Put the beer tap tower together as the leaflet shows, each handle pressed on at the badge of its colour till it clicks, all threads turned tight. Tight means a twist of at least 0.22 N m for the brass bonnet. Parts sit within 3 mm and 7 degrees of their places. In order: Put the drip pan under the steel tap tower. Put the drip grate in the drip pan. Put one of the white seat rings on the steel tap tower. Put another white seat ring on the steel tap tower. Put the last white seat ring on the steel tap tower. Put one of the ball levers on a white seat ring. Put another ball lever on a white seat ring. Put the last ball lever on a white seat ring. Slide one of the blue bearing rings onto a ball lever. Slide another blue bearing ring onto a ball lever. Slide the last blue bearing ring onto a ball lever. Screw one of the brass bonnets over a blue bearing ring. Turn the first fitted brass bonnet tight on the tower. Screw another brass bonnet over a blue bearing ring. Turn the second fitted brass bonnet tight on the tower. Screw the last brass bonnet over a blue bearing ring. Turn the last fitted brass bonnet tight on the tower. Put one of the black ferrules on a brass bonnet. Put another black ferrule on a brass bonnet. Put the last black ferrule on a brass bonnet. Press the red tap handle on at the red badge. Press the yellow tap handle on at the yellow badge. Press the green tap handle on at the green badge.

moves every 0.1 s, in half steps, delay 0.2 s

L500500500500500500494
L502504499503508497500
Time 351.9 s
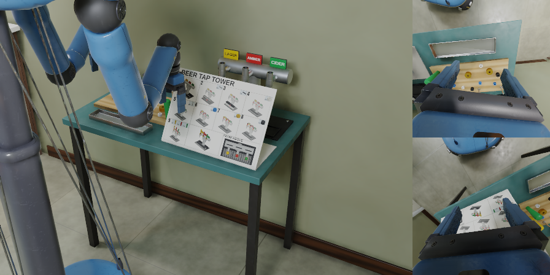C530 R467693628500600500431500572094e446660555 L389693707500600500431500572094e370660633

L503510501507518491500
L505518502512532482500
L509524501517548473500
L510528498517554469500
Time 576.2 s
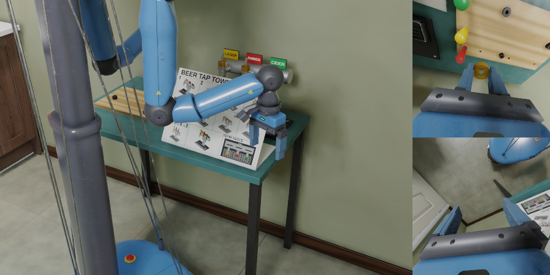C530 R543689547502600500435501576094e465655548 L455698726512596526410499543035e410654642

L603434478511498495500
L603436478511498495500
L604438475507496496500
L606440470
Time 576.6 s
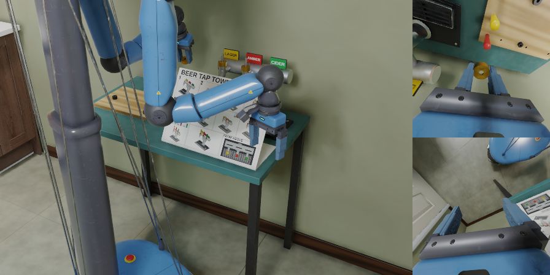C530 R543689547502600500435501576094e465655548 L476685722515593534409499541035e417653645

L606444466497500499500
L603450460494500501500
L603456451488502504500
L601460443485504505500
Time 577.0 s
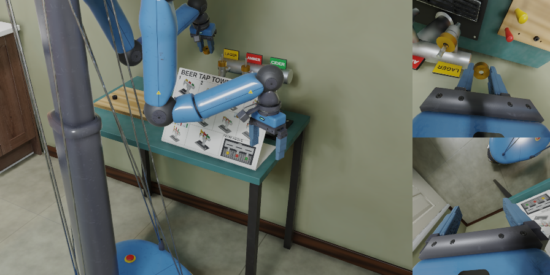C530 R543689547502600500435501576094e465655548 L501670715516591538408499539035e432648651

L600466435483506506500
L600472431481506507500
L599476429478506511500
L598476427478508511500
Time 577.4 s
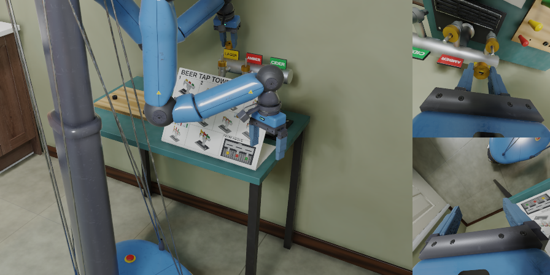C530 R543689547502600500435501576094e465655548 L524661703512595528409500541035e451638654

L594478429478508509500
L585482433479506508500
L568484444483506506500
L554486455487506504500
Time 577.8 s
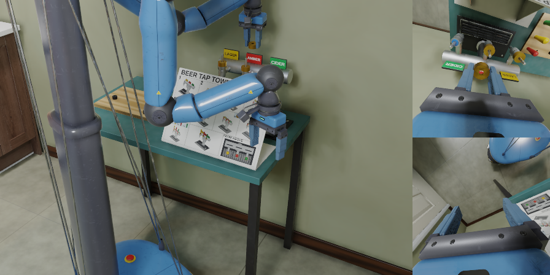C530 R543690547502600500435501576094e465655548 L545657687505599512411499546035e470621654

L538492472490504503500
L522494482495502503500
L512496492
L505498497
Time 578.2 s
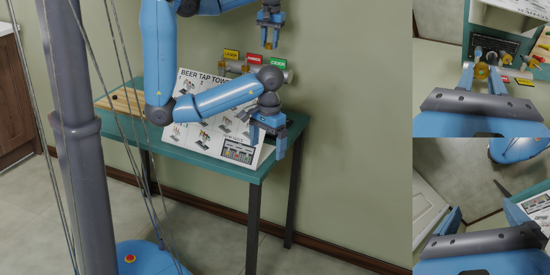C530 R543690547502600500435501576094e465655548 L558654677501600502413500549035e481605653

hold
L499498498
hold
L500500500498500501500
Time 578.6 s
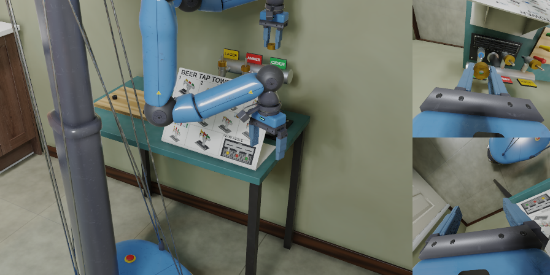C530 R543690547502600500435501576094e465655548 L560654676500600501413500549035e483602653

hold
hold
R500500500
R500510500e500510500 L500508500e499514498
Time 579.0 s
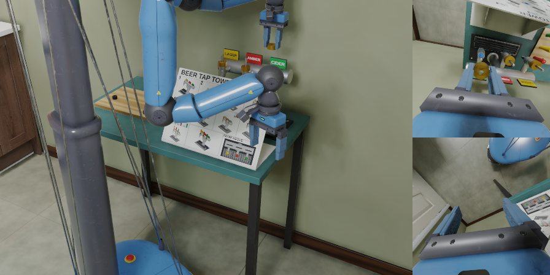C530 R543689547502600500435501576094e465655548 L560654675499600500413500549035e483601653

R500526500e500528500 L499526498e499532498
R498540501e500540500 L499540498e499544498
R500546500e498544501 L500544500e500544500
R500542500e500542500 L501542502e500542500
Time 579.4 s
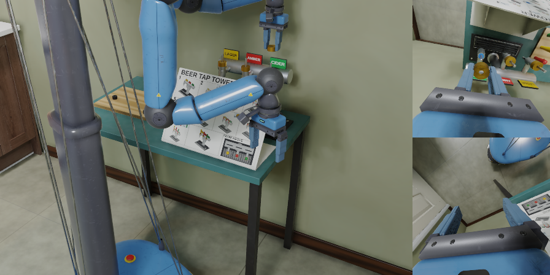C530 R543692547502600500435501576094e466658548 L560657675500600500413500549035e483604653

R500530500e502536499 L501532502e500536500
R500514500e502520499 L500514500e500520500
hold
hold
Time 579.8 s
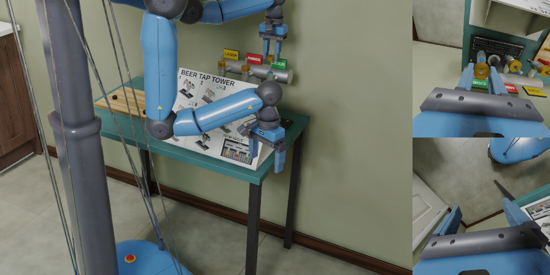C530 R543701547502600500435501576094e466667548 L560666675500600500413500549035e483613653

R497500499
hold
hold
L500498500
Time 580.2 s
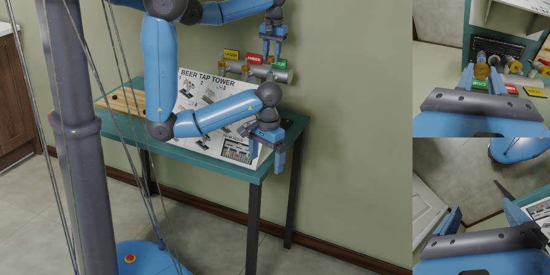C530 R543702547502600500435501576094e466668548 L560666675500600500413500549035e483613653

hold
hold
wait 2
R500500500 L500506500
L498514501
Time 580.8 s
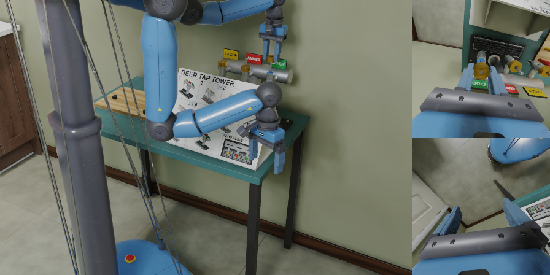C530 R543702547502600500435501576094e465668548 L560666675500600500413500549035e483613653

L498516501
L500516500
hold
hold
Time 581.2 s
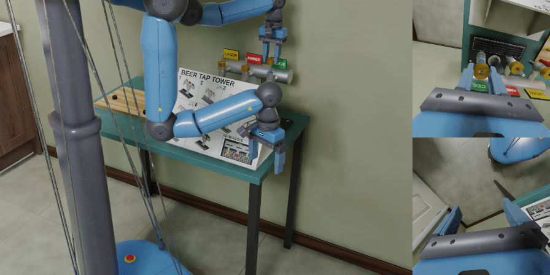C530 R543702547502600500435501576094e466668548 L560669676500600500413500549035e483614653

hold
hold
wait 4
L497512499
L497526499
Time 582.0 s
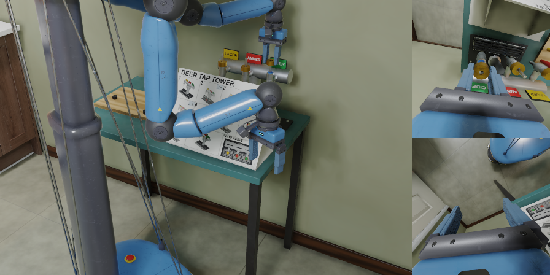C530 R543702547502600500435501576094e466668548 L560670675500600500413500549035e483614653

L499534498
L500530500
L500522500
L500512500
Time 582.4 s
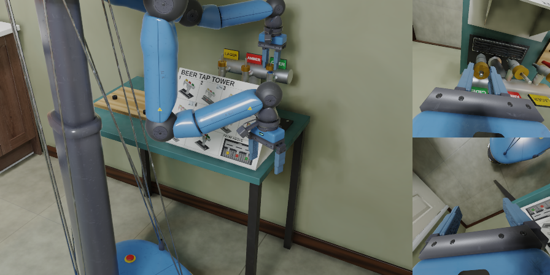C530 R543702547502600500435501576094e466668548 L560675675499600500413500549035e483614653

L500506500
L501504502501494497500
L499502503502460499500
L496502502500426500500
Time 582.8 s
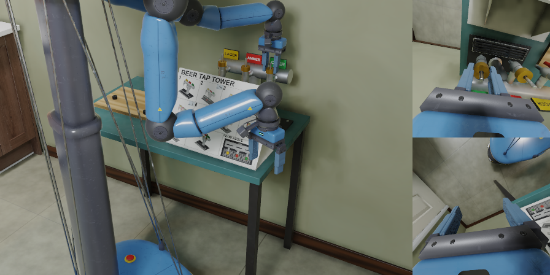C530 R543702547502600500435501576094e466668548 L560678675500600500413500549035e483614653

L497502499500410500500
L498502496500408500500
L500502496500406500500
L501500497500406500500
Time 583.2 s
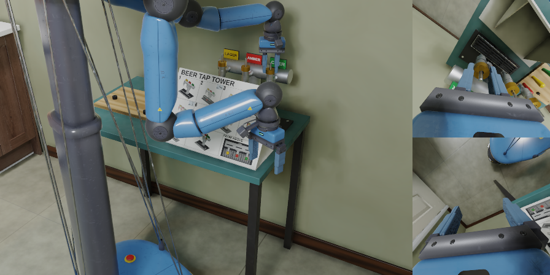C530 R543702547502600500435501576094e466668548 L559679676500600500400500496035e483615653

L502500499500408500500
L502500499500408500500
L503498501500406500500
L501498502500406500500
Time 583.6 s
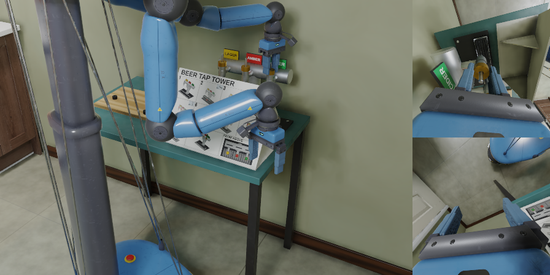C530 R543702547502600500435501576094e466668548 L560679675500600500426500432034e483614653

L498498501500406500500
L497500499502414499500
L499500498502446499500
hold
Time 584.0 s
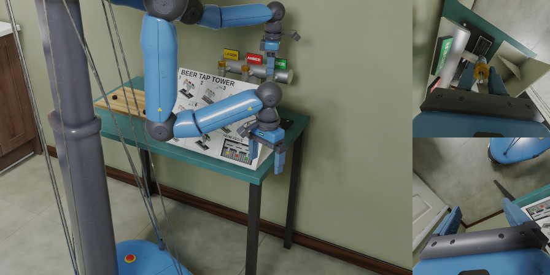C530 R543702547502600500435501576094e466668548 L560679675500600500488500401034e484613654

hold
hold
L497502499
L497504499500508500500
L499504498498548501500
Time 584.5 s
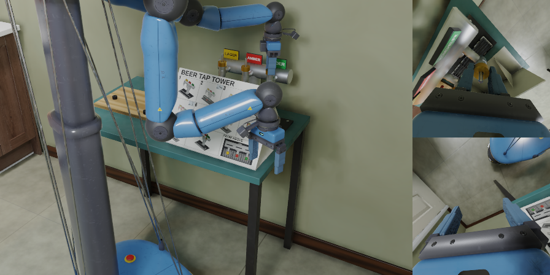C530 R543702547502600500435501576094e466668548 L560679675500600500503500400034e483614653

L499502498498594501500
L497502499498614501500
L497502499498618501500
L497502499498618501500
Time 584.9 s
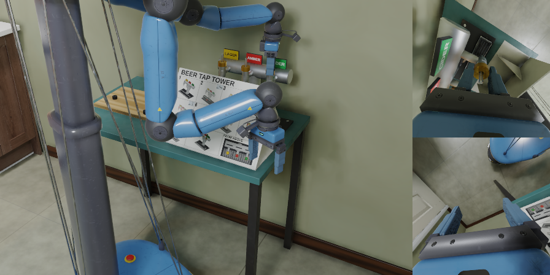C530 R543702547502600500435501576094e466668548 L560680675500600501468501405034e483613653

L497502499498618501500
L498502501498618501500
L498502501501618502500
L500502500501618502500
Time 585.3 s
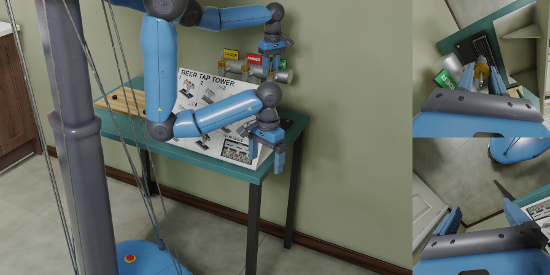C530 R543702547502600500435501576094e466668548 L560680675501600500406501465034e483615653

L500502500499620503500
L500502500500620500500
L500502500500618500500
L500502500501618502500
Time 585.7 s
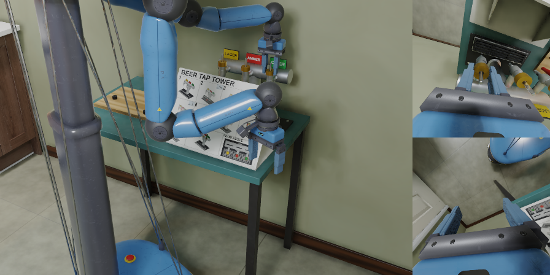C530 R542702547502600500435501576094e465668548 L559680675501600500414500552034e483615653

L500502500500618500500
L500502500500618500500
L502502499500618500500
L502502499500618500500
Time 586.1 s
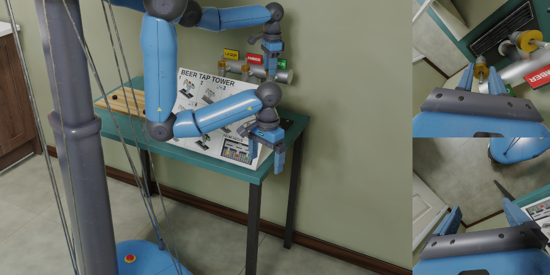C530 R542702547502600500435501576094e466668548 L559680675501600500486500599034e483615653

L502502499500618500500
L502502499500618500500
L501502497500618500500
L501502497500618500500
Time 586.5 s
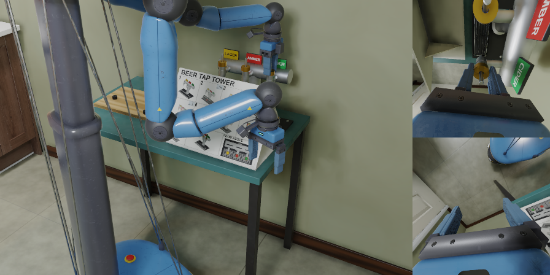C530 R542702547502600500435501576094e466668548 L559680676500600500568500573034e483614654

L501502497500620500500
L501502497500620500500
L501502497500618500500
L499502498500618500500
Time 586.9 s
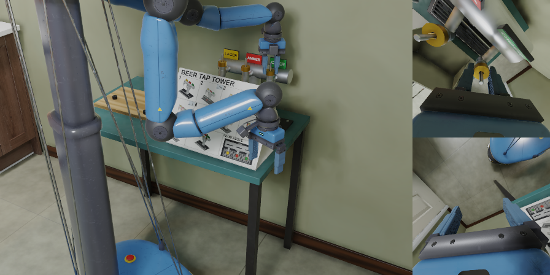C530 R543702547502600500435501576094e466668548 L560680676500600500600500492034e483613654

L499502498500610500500
L499502498500568500500
L499500498500524500500
hold
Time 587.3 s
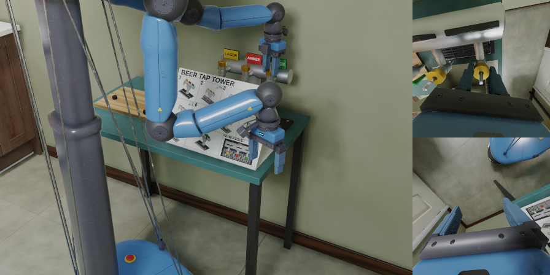C530 R543702547502600500435501576094e466668548 L560680676500600500566500425034e483613654

hold
L499502498500500500510
hold
hold
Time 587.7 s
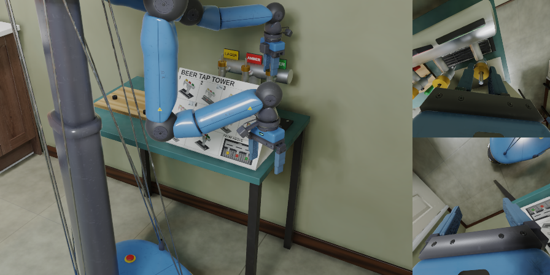C530 R543702547502600500435501576094e466668548 L560680676500600500549500413034e483613653

hold
hold
hold
L500498500500492500500
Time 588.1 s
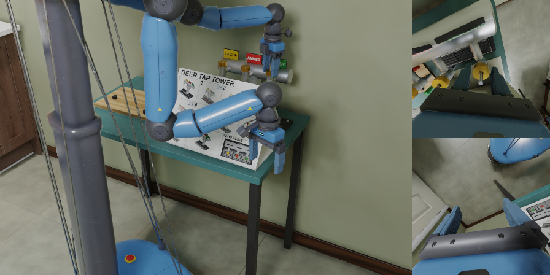C530 R543702547502600500435501576094e466668548 L560681675500600500549500413044e483613653

L500498500500450500500
L500498500500406500500
L500498500500386500500
L500498500500382500500
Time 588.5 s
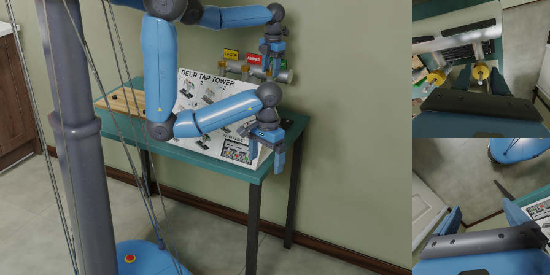C530 R543702547502600500435501576094e466668548 L560680675500600500563500422044e484613653

L500500500500382500500
L498500501500382500500
L498498501500382500500
L500498500500382500500
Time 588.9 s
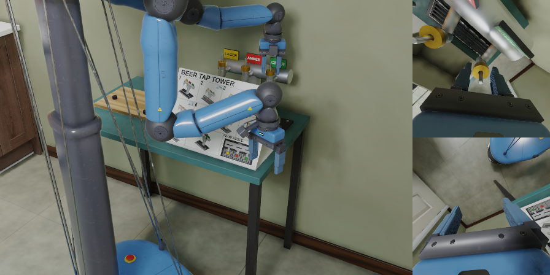C530 R543702547502600500435501576094e466668548 L560680675500600500600500509044e484613654

L500500500500382500500
L500500500500382500500
L499500498501382502500
L499498498501382502500
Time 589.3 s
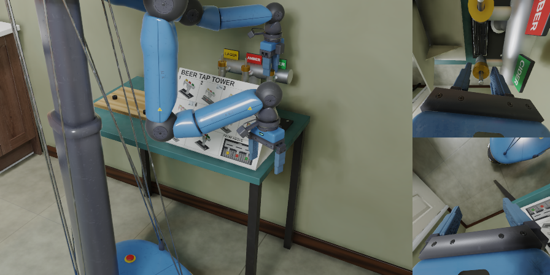C530 R543702547502600500435501576094e466668548 L560680675500600500564500577044e483614654

L500498500500382500500
L498500501500382500500
L498500501500382500500
L500498500502382499500
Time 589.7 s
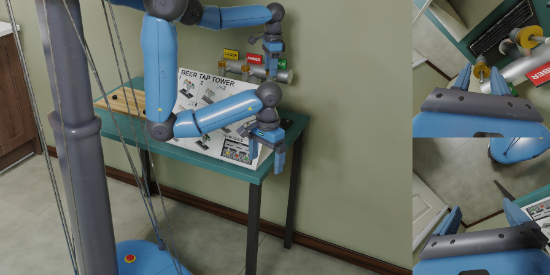C530 R543702547502600500435501576094e466668548 L560680675500600500470500595044e483613654

L500498500502382499500
L500500500500382500500
L500500500500382500500
L500498500500382500500
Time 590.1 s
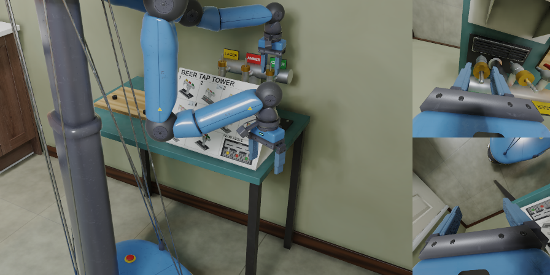C530 R543702547502600500435501576094e466668548 L560680675500600500407500536044e483614653

L499498498500382500500
L500500500500382500500
L500500500500382500500
L500498500500382500500
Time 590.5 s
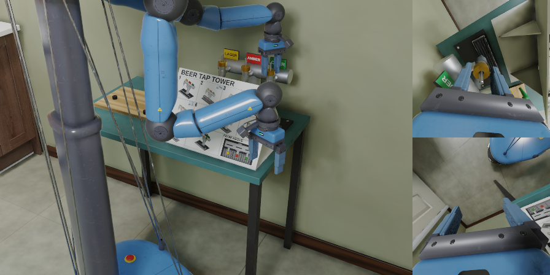C530 R543702547502600500435501576094e466668548 L560680675500600500413500450044e483613653

L500498500500382500500
L500500500502390499460
L498500501502432499460
L497500499500476500460
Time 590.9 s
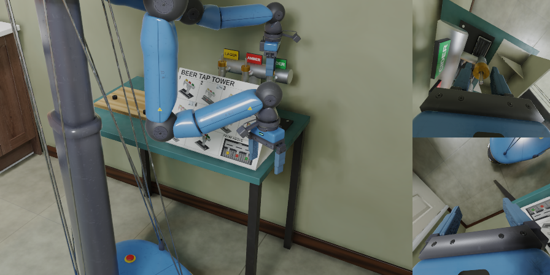C530 R543702547502600500435501576094e466668548 L560680675500600500484500401044e484613654

hold
hold
L500498500500500500490
L500498500500508500490
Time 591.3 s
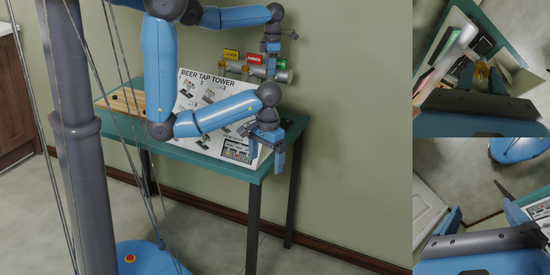C530 R543702547502600500435501576094e466668548 L560680675500600500504500400035e483614654

L500500500500550500490
L500500500500594500500
L500500500500614500500
L502500499500618500500
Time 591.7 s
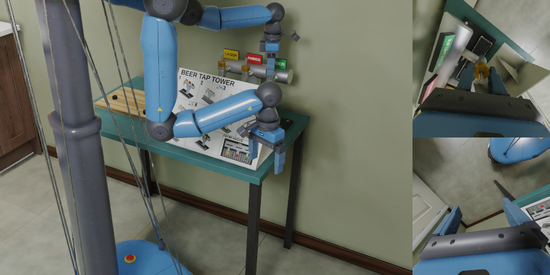C530 R543702547502600500435501576094e466668548 L560680675500600500488500401034e483614653

L502500499500618500500
L500500500500618500500
L500500500500618500500
L500500500498618501500
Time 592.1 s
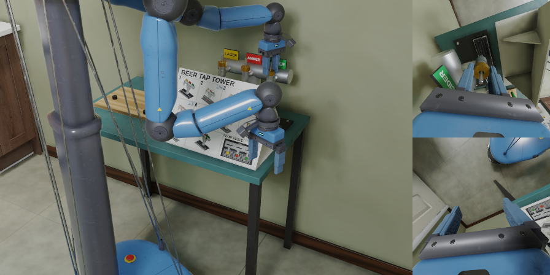C530 R542702547502600500435501576094e466668548 L560680676500600500411500455034e483614653

L500500500498618501500
L500500500500618500500
L500500500500618500500
L502500499500618500500
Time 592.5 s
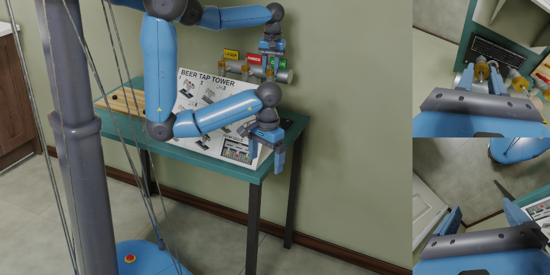C530 R542702547502600500435501576094e466668548 L560680675500600500409500541034e483614654

L500500500500618500500
L500500500500618500500
L500500500500618500500
L500500500500620500500
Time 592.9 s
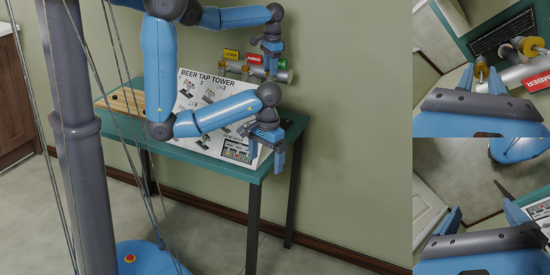C530 R543702547502600500435501576094e466668548 L560680675500600500475500597034e483614653

L500500500500620500500
L500500500500618500500
L500500500500618500500
L500500500500618500500
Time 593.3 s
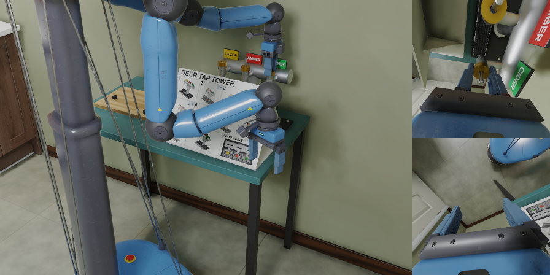C530 R543702547502600500435501576094e466668548 L560680675500600500560500580034e483614653

L500500500500618500500
L500500500500618500500
L500500500500618500500
L500498500500618500500
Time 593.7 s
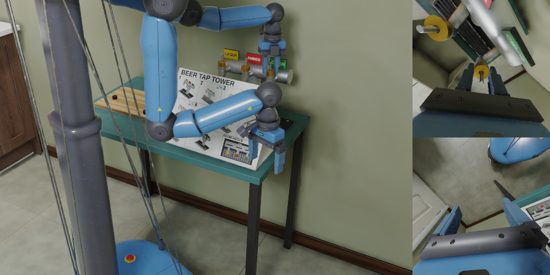C530 R543702547502600500435501576094e466668548 L560680675500600500600500504034e483614653

L500498500500618500500
L500498500500610500500
L500498500500568500500
L500498500500524500500
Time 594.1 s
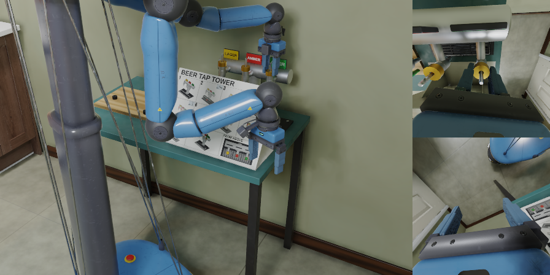C530 R543702547502600500435501576094e466668548 L560680675500600500566500425034e483615653

hold
hold
L500498500500500500510
hold
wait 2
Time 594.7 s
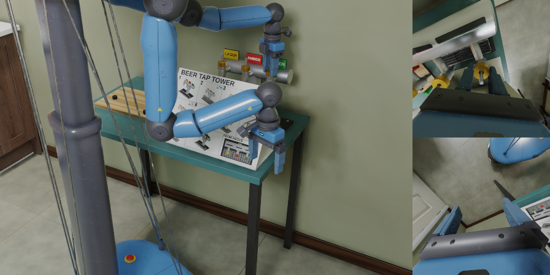C530 R543702547502600500435501576094e466668548 L560680675500600500550500413034e483614653

hold
hold
L499500498501492502500
L499500498501450502500
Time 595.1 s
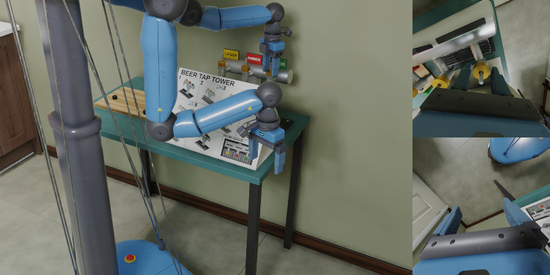C530 R543702547502600500435501576094e466668548 L560680676500600500550500413044e483614654

L500500500500406500500
L500500500500388500500
L498500501500384500500
L500498500500382500500
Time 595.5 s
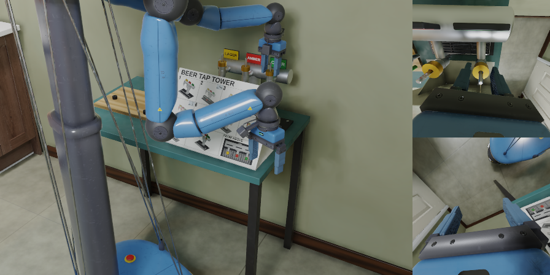C530 R543702547502600500435501576094e466668548 L560680675500600500584500446044e483613653

L497500499500380500500
L499498498500382500500
L500500500500382500500
L500498500500382500500
